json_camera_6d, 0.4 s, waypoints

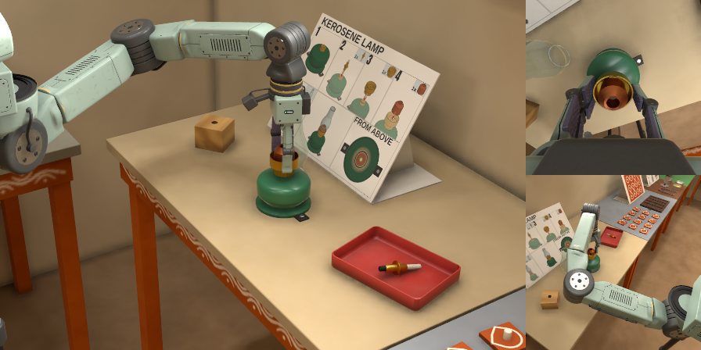R 44 -37 1774, -1 87 50, 12 49 -86, 58. Camera 959, 1 -87 -50
{"arm": {"position": [0.044, -0.037, 1.774], "rotation": [0.993, -0.053, 0.107, 0.119, 0.493, -0.862], "gripper": 0.058}}

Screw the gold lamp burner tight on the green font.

{"arm": {"position": [0.044, -0.038, 1.774], "rotation": [0.995, -0.045, 0.092, 0.102, 0.494, -0.863], "gripper": 0.068}}
